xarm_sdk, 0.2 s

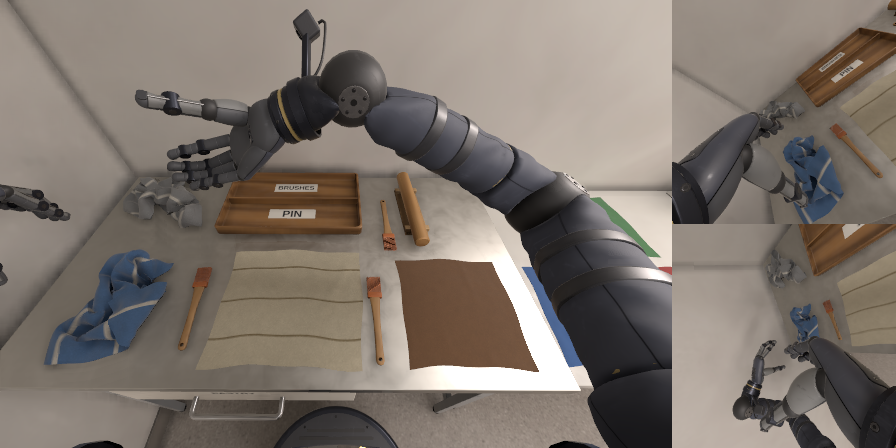R 409 199 1316, -34 92 19, 41 33 -85, 96, tips 15 -12 123, 21 106 124, 4 106 125, -13 107 122, -28 104 102. L 361 453 1168, 0 0 -100, -100 0 0, 96, tips 15 12 123, 21 -106 124, 4 -106 125, -13 -107 122, -28 -104 102. Base. Head 0 49. Camera 128 0 1475, 66 0 -75, 0 -100 0
right.set_servo_cartesian([408.6, 199.2, 1315.5, -77.4, -29.3, 14.2])
right.set_gripper_position(850)
right.move_thumb(15.0, -12.1, 123.1)
right.move_index(21.1, 105.7, 124.2)
right.move_middle(4.0, 106.3, 125.3)
right.move_ring(-12.5, 106.7, 121.6)
right.move_little(-28.2, 104.4, 102.2)
left.set_servo_cartesian([360.9, 453.0, 1167.6, 180.0, -0.1, -90.1])
left.set_gripper_position(850)
left.move_thumb(15.0, 12.0, 123.1)
left.move_index(21.1, -105.7, 124.2)
left.move_middle(4.0, -106.2, 125.3)
left.move_ring(-12.6, -106.9, 121.5)
left.move_little(-28.2, -104.4, 102.2)
base.move(0.0, 0.0, 0.0)
head.move(0.0, 48.6)

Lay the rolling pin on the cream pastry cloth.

right.set_servo_cartesian([446.8, 181.9, 1353.4, -55.5, -8.5, 0.7])
right.move_thumb(14.9, -12.0, 123.1)
right.move_ring(-12.6, 106.7, 121.6)
left.set_servo_cartesian([361.6, 453.5, 1168.3, 180.1, 0.0, -90.1])
base.move(-0.1, 0.0, 0.0)
